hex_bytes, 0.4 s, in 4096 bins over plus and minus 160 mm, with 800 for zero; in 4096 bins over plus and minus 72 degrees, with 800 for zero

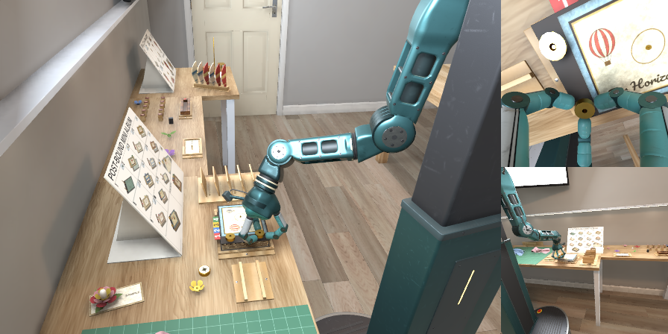R 35 681 763, 0 100 1, 70 -1 71, 29, tips 0 -23 136, 20 12 136, -19 11 136. Base. Camera 709, 1 52 86, 100 -1 0

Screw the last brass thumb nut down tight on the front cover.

8077FE7F780580B30AC928007F580C80780680E7F881380E800800800
